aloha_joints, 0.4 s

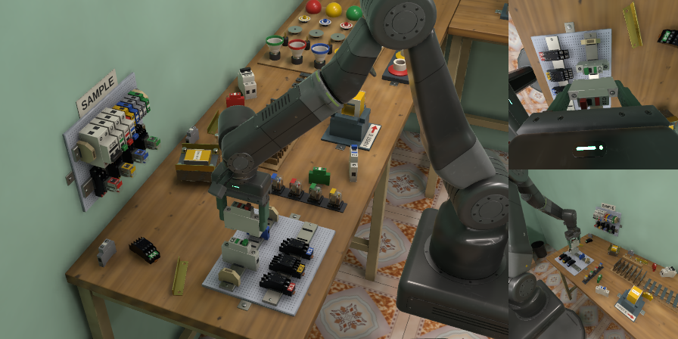R joints -26 34 93 0 52 117, 498 145 125, 0 1 -100, 100 -2 0, 79. Torso joints 465. Base. Camera 62 1037 1058, 32 -71 -63, -92 -39 -3
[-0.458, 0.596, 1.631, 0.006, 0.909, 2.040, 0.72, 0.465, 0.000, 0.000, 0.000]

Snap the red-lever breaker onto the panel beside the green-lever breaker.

[-0.455, 0.646, 1.647, 0.006, 0.844, 2.036, 0.63, 0.465, 0.000, 0.000, 0.000]
